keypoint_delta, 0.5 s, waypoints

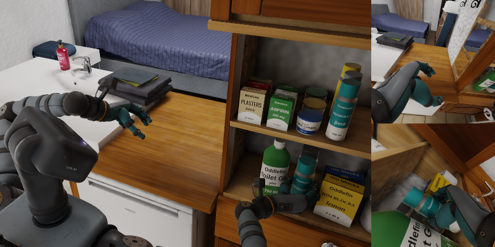R 364 668 721, 53 1 85, 85 -2 -53, 49, tips 11 16 124, 21 79 125, 5 79 125, -11 80 122, -26 77 109. L -124 513 790, 69 72 -7, -8 -1 -100, 65, tips 15 -7 124, 24 -87 126, 6 -87 125, -10 -40 66, -21 -39 59. Camera 777, 0 53 85, 100 0 0

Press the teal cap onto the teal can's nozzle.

R501500501512501493487501508t505549481i499472493m500484496r500493499l500498500 L501501501500498504500498495t500500500i500500500m500500500r500500500l500500500
